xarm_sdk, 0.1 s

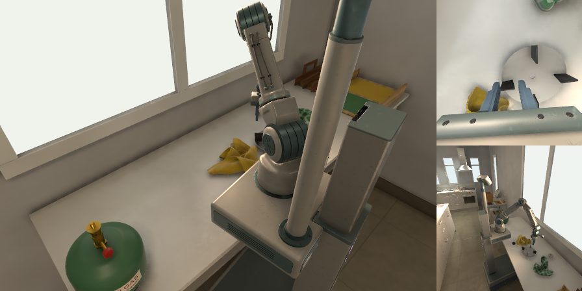R 364 -368 897, -3 4 -100, -82 -57 0, 32. Base. Camera -226 645 1650, 51 -60 -62, -77 -64 -1
arm.set_servo_cartesian([363.9, -368.0, 896.9, -179.9, 2.8, -55.3])
arm.set_gripper_position(251)
base.move(0.0, 0.0, 0.0)

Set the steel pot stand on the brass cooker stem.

arm.set_servo_cartesian([337.1, -412.1, 876.4, -180.1, 2.9, -53.1])
